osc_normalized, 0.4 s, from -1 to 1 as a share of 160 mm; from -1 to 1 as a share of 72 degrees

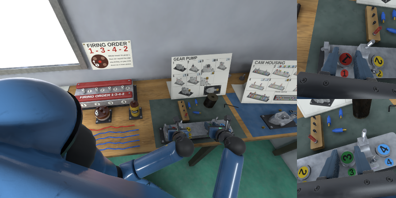R 583 -81 86, 66 39 -65, 50 -86 0, 36. L 458 88 86, 61 36 -71, 50 -87 0, 36. Base. Camera 95 39 768, 54 32 -78, 51 -86 0

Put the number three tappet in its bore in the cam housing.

[-0.003, -0.001, -0.062, 0.000, 0.000, 0.000, 0.99, 0.001, 0.004, -0.058, 0.000, 0.000, 0.000, 1.00, 0.000, 0.000, 0.000]
